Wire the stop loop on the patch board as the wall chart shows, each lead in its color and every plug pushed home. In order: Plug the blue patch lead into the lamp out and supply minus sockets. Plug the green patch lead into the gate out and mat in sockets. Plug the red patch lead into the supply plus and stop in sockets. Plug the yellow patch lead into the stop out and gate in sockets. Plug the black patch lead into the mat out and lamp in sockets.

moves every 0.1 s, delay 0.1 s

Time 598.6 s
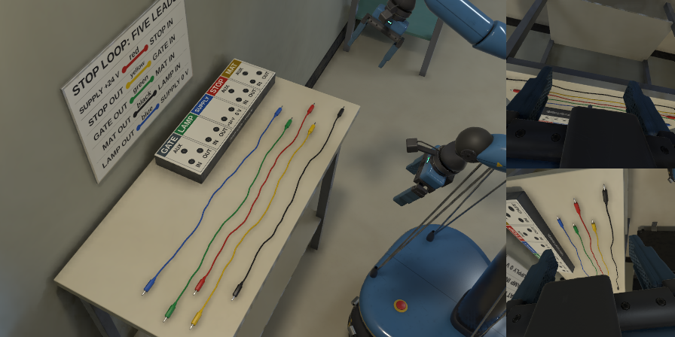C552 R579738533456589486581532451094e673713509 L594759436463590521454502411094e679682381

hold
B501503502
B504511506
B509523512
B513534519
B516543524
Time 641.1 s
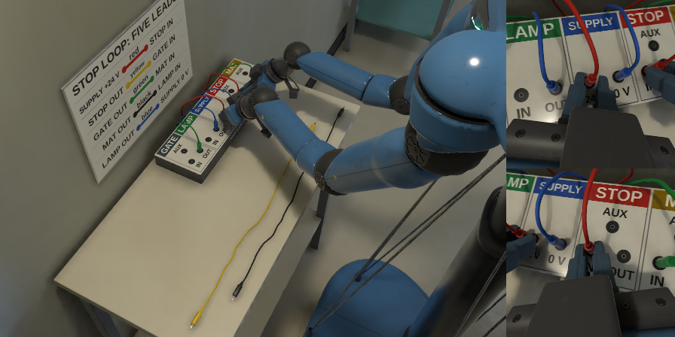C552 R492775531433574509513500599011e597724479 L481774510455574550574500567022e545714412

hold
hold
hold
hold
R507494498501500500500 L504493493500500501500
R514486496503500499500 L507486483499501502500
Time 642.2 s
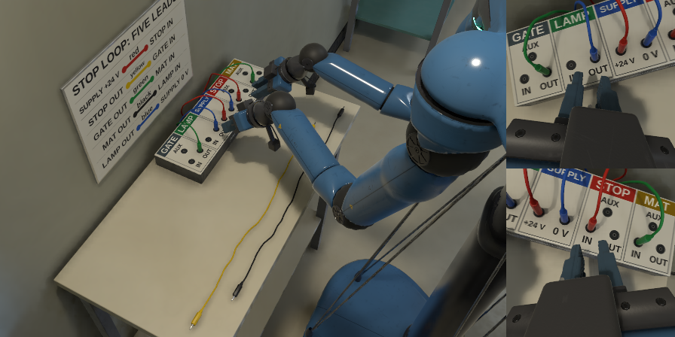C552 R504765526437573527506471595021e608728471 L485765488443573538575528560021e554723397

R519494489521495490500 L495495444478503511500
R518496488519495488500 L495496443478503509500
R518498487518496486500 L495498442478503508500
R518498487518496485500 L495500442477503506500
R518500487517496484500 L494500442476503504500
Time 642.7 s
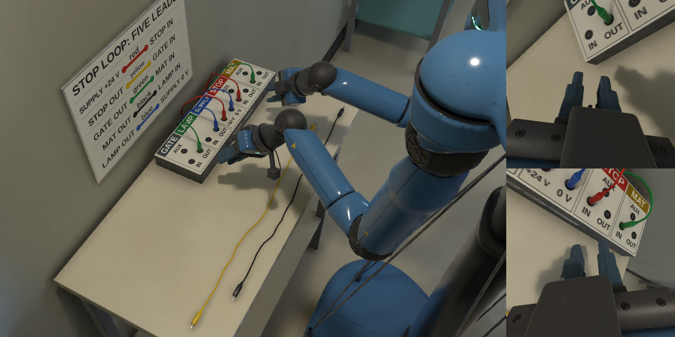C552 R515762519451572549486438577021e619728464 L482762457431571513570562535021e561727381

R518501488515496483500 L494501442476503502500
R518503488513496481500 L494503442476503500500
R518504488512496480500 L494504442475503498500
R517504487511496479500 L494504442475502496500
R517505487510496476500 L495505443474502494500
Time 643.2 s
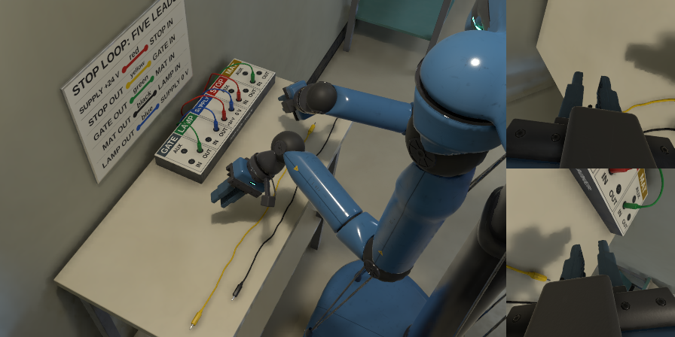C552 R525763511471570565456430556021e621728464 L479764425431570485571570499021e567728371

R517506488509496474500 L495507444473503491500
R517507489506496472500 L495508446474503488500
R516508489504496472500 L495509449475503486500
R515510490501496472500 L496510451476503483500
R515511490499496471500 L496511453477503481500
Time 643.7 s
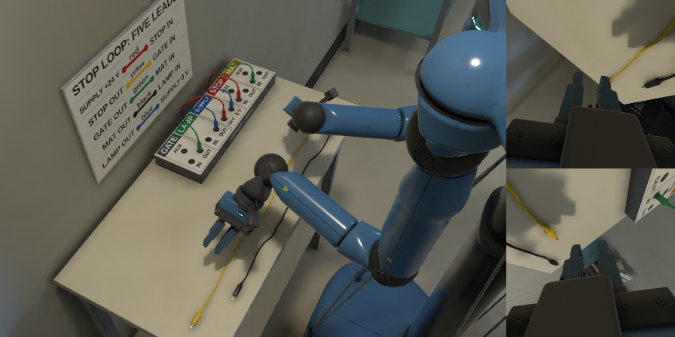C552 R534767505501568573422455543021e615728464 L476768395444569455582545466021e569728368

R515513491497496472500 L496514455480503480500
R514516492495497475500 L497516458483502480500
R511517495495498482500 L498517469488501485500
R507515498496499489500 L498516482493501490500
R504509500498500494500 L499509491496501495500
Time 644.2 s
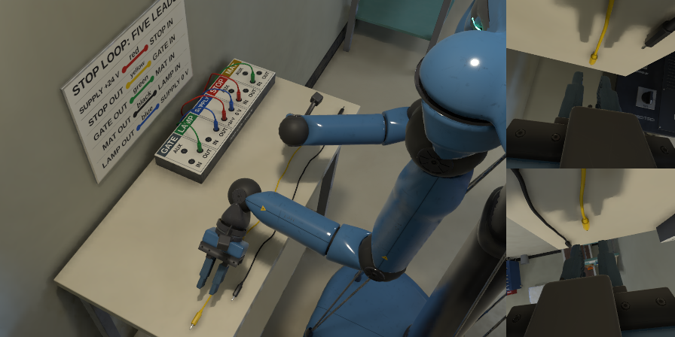C552 R541775501527567569408496539021e606727463 L475776374464568436589504454021e565728371

hold
L500500500
hold
R500501501 L499500499
R501505506500502500500 L496503494
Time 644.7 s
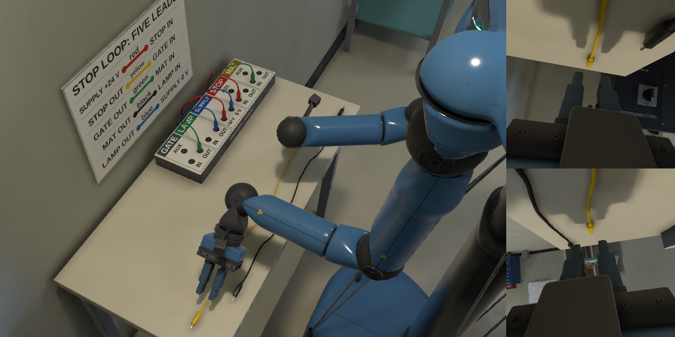C552 R542777501529567568408500539021e604727464 L474777373465567435588501453021e563728372

R503508511500504500500 L493508488
R505511515500505501500 L491511485500499499500
R506513516500505501500 L490511484
R506513514500504500500 L492512486
R504513510500502500500 L495513489
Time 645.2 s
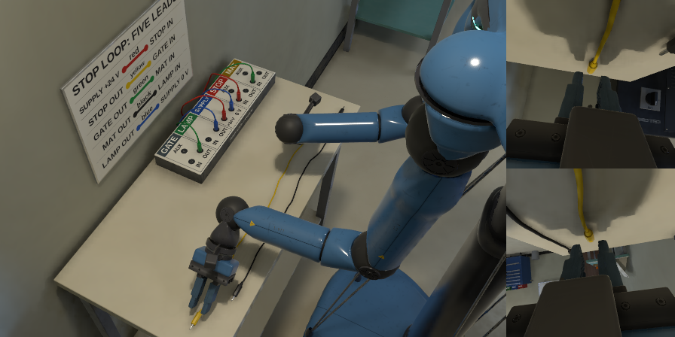C552 R544783508534567566411500546021e603727465 L470783366466567434589500454021e561728372

R503511505 L497511494
R502508502 L499509497
R501504501 L500505499
R500502500
hold
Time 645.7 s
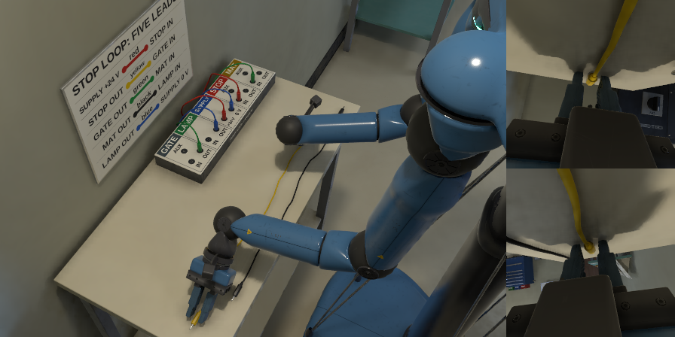C552 R546787510535567566412500547021e602727465 L468787364466567434589500454021e560728372

hold
R500502500499500500479 L500502500500500500479
hold
hold
hold
R500502501
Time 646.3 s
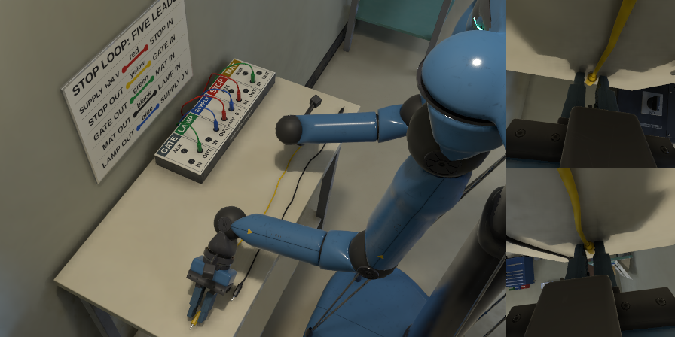C552 R546787510535567565412500548012e602727465 L469787364466567434589500454012e560728372

hold
hold
hold
R499492502501500501500 L498492501
R497481505501500503500 L497480504501500502500
R492467511502500507500 L493467510504500507500
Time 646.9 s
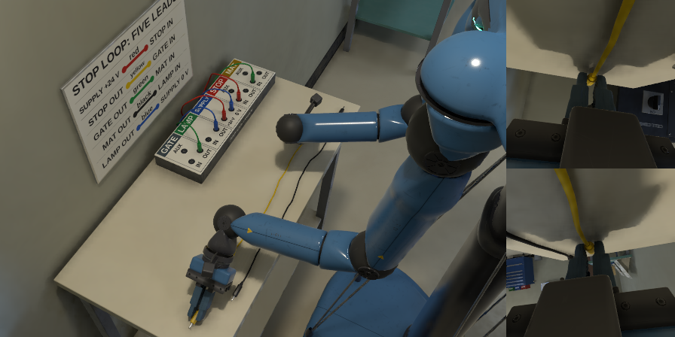C552 R545784511534567566412498547011e602727465 L468784364466567434589501454011e560728372

R488458517505500512500 L488459517508500511500
R484456522507501518500 L483456523511499515500
R480457526508501521500 L479457526513499518500
R476460530507501521500 L476460529513499517500
R473463532505501520500 L473464533513499516500
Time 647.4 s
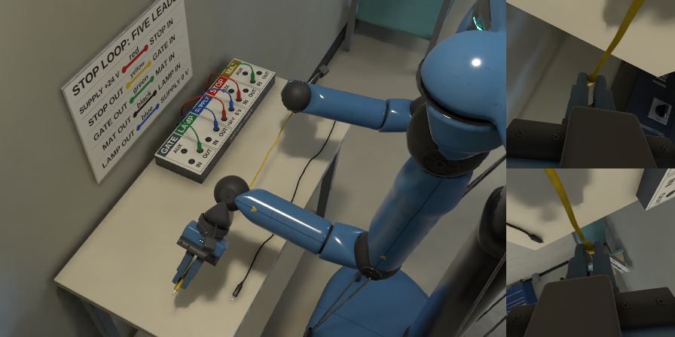C552 R537762522514568572418468547011e607728466 L460762376449568447585532458011e562728372

R472468535504501519500 L472468537514499514500
R472471538503501519500 L473472539514499512500
R471475539501502519500 L472476541514498511500
R470478539500502518500 L471478541515497511500
R468482539500502517500 L469481541514497509500
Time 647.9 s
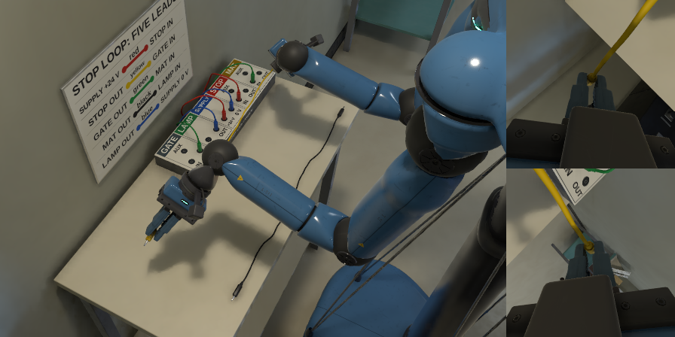C552 R521746543493565575437438547011e600726471 L444746397434565463575561474011e552726378

R465486538499503516500 L467486541513498508500
R463489538498503515500 L465489542513498507500
R463492538497503514500 L466492541514497506500
R464496538496503515500 L467496542515496506500
R465500536495504516500 L469500544515496506500
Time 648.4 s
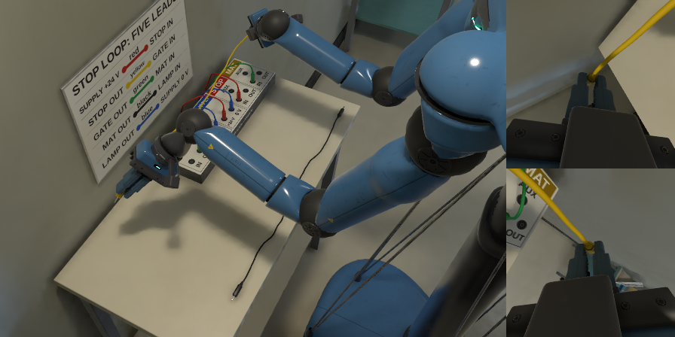C552 R502739565479563574460425553011e585720482 L426739420427564475566575497011e535719390

R469508530494504516500 L476507544516496504500
R475515519493504515500 L488514544516496503500
R490519497493503512500 L511518538514497501500
R504518475493503509500 L533518530512497500500
R514513463491503510500 L545512524513497499500
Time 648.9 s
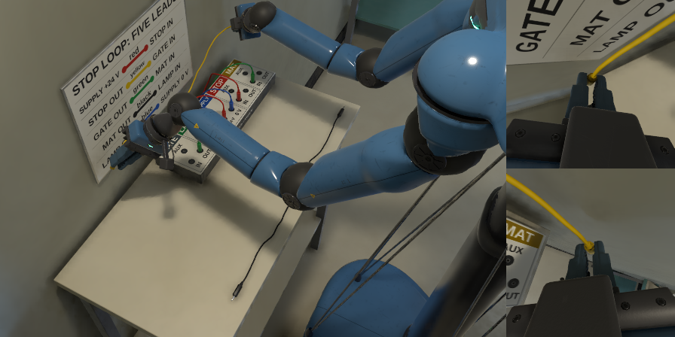C552 R490746573467565569485424564011e576713491 L421746444425565487561575523011e527712401

R518506462489504512500 L549506521516496498500
R516502465484505514500 L544501520521495496500
R510499470480505516500 L537499521524495493500
R506499473478506516500 L532499522526494491500
R504499475477507516500 L528499522526493491500
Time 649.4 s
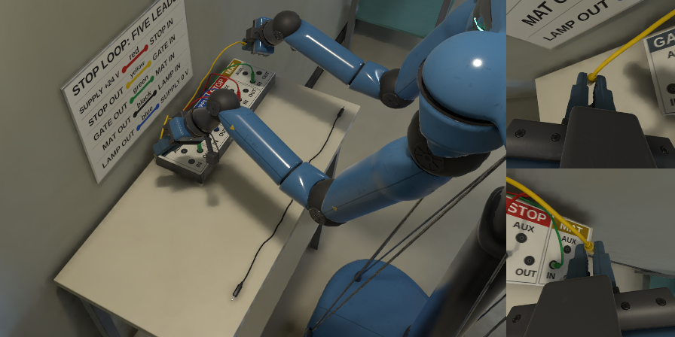C552 R497747554454571553509444582011e589721482 L445747456431572507563556554011e540719397

R503499476477507516500 L527499521526493490500
R504502476477506515500 L526502520525493490500
R504515478479506513500 L523514517523494491500
R502529483481505510500 L519528515519495492500
R498536490487503507500 L510536512513497494500
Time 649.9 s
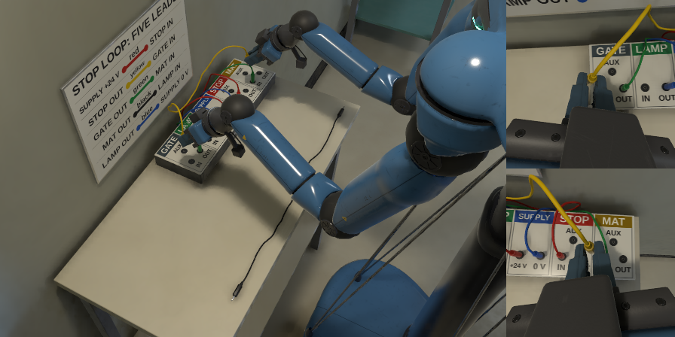C552 R499752542439574529531488594011e597724479 L459752467442575532560513579011e547723392

R496537496493502504500 L502537509508498496500
R496530499496501502500 L499531505505499498500
R498521500498500501500 L499521502
R500510500 L501510500
L501502500500500500500
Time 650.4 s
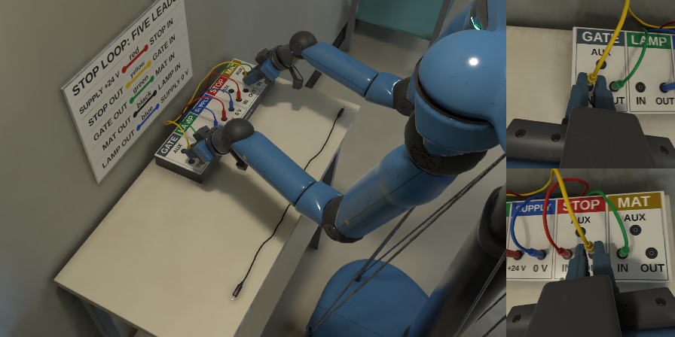C552 R497768540436573523533500594011e599725479 L460768470445573539558500581011e548724390

hold
hold
R499500500
hold
R499502500 L500502500
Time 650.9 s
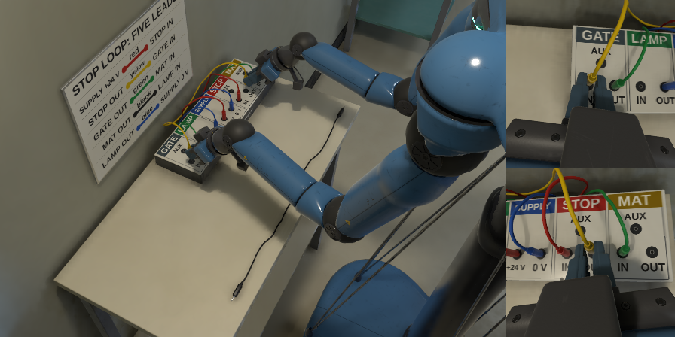C552 R497768540436573523533500594011e599725479 L460768470445573539558500581011e548724390

R500505500 L501505499
R500507500 L502507499
R500507500 L501508500
R500507500 L500507500
R500507500 L500507500
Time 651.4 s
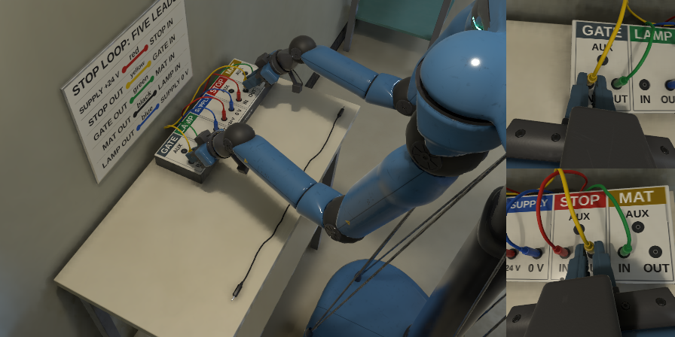C552 R497771540436573523533500594011e599725479 L461771470445573539558500581011e548724390

R500507499 L500506500
L500506500
L499504500
hold
L500502500500500499500
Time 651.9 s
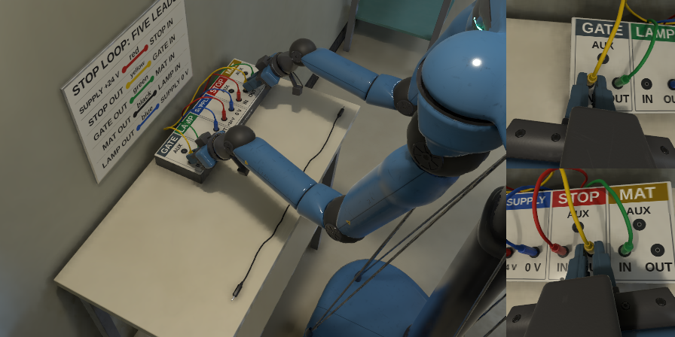C552 R497773540436573523533500594011e599725479 L461773470444573539558500581011e548724390

hold
hold
R499505500 L500505500
R499508500 L500509500
R499511500 L499511500
R499513500 L499513500
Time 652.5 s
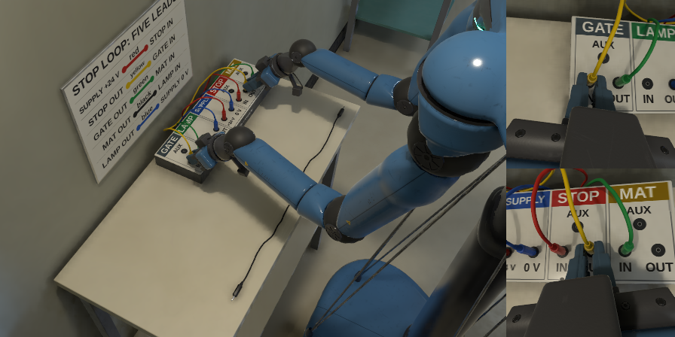C552 R497773540435572523533500594011e599725479 L461773470444573540558500581011e548724390

R499512500
R499508500
R499503500 L500504500
R499499500 L500499500
R499498500499500499500
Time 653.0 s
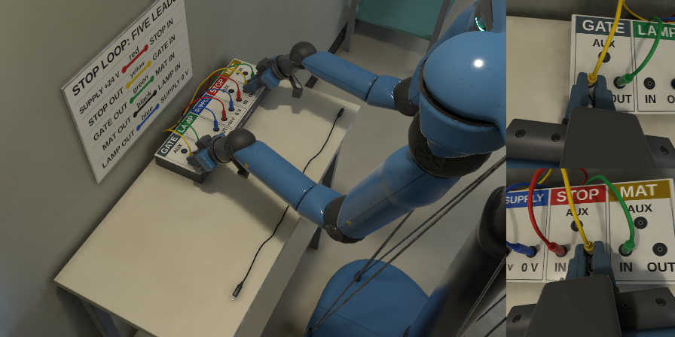C552 R497775540435572523533500594011e599725479 L461775470444572540558500581011e548724390

L500498500
hold
hold
R500498500500500501514 L500498500500500500514
R500498500500500501510 L500498500500500500510
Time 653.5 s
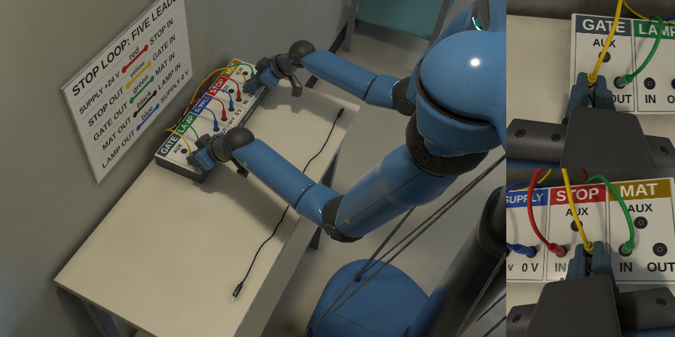C552 R497775540436573523534500594011e599725479 L461775470445574539558500581011e548724390

hold
hold
hold
hold
hold
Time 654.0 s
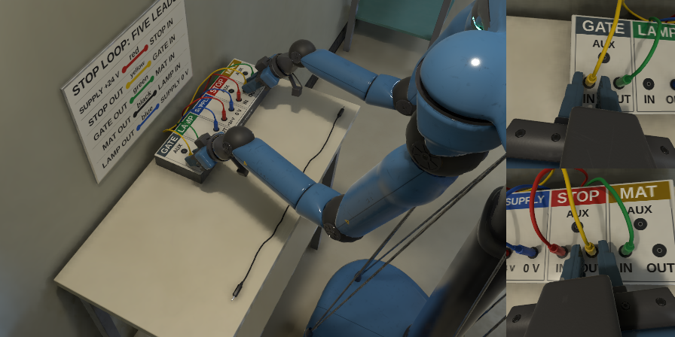C552 R497774540435573523533500594021e599725479 L461774470445574539558500581021e548723390

hold
hold
R507493497501500499500 L506493494500500501500
R515486494503499499500 L512486487498501502500
R524482491511497496500 L517482478490504506500
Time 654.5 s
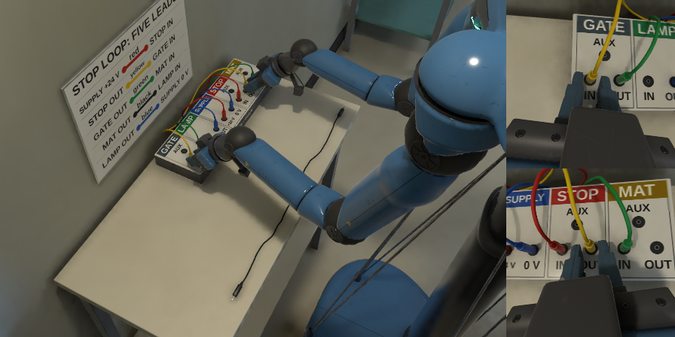C552 R499772540436573523533499594021e600725478 L462772469445574539558501581021e549724389

R530481489519495492500 L520480471483506511500
R532483489523493489500 L520483466478507513500
R531487490523493486500 L518488464475508512500
R530492490523493484500 L517492463473508509500
R530495490522493482500 L516495462473508507500
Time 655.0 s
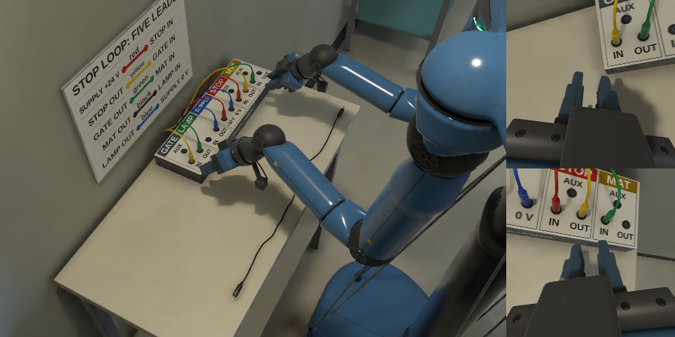C552 R516763534446572544518459589021e614728467 L473763451434572520564541565021e560727379

R531497489520493480500 L516497461472508505500
R531498489518493479500 L516498460471507503500
R531500490516494477500 L516500460471507501500
R531502490515494476500 L517502460471507498500
R530503490512494475500 L516504461472507496500
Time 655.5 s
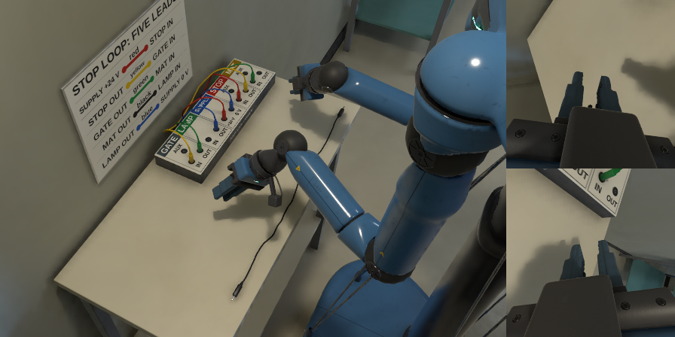C552 R533762527469571563484430570021e625728462 L482762429430571491568569525021e568728370

R529505490510494473500 L515505462472507494500
R527506490508494472500 L514506464473507491500
R525507491505494472500 L513506468474507489500
R523508492503494472500 L513507469474506487500
R522508492501495472500 L512508471475506485500
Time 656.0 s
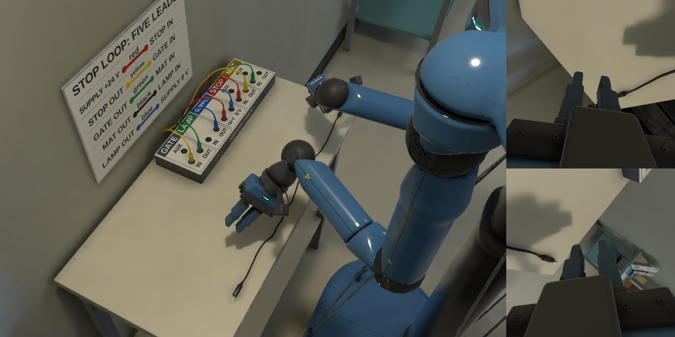C552 R548765522496569572441440554021e628728462 L489765409438570464578559480021e571728365

R521509493498495471500 L511509472477506484500
R521510493496495472500 L511510473479506482500
R521513494494495473500 L511513474480506480500
R519516495493495475500 L510516476483505481500
R515517496494497481500 L507517482488503485500
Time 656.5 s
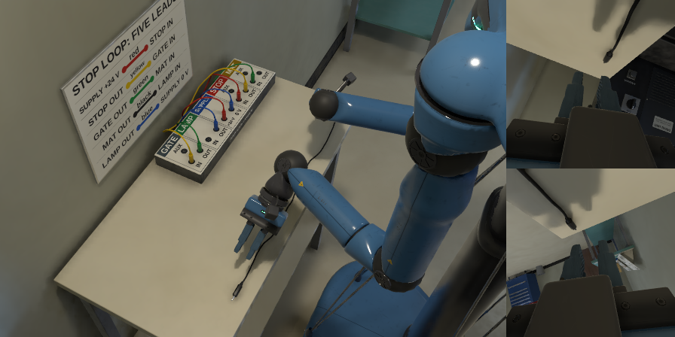C552 R560771518526568569414483549021e624728463 L495772394456568442587516453021e571728365

R510516498495498488500 L504515488492502490500
R505510500 L502509494496501495500
R501503500499500499500
hold
hold
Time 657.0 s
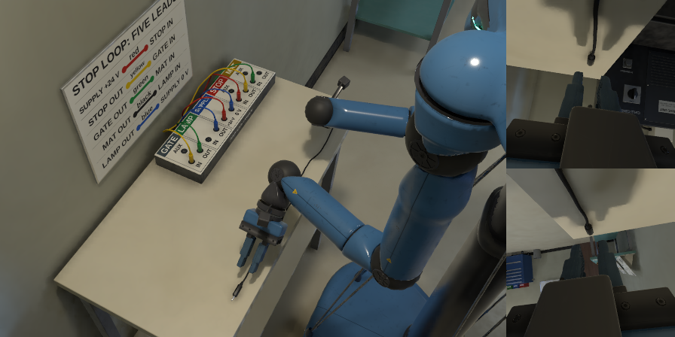C552 R564777517535567566412500547021e621728464 L497777389463567436586500450021e570728367

R504504506 L496504495
R507509513 L492509490500498500500
R509512516 L491512486500497500500
R509513516500501500500 L491513485501498500500
R508513514 L493513486501498500500
